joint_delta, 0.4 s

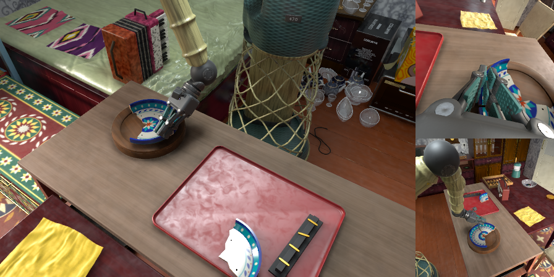R joints 132 29 10 127 37 62 154, 708 -386 89, 64 -47 -61, -62 -78 -6, 6. Torso joints 611. Camera 1400 -120 829, -67 -12 -73, -18 98 1

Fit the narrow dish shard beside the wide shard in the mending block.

R495500501501497504503494
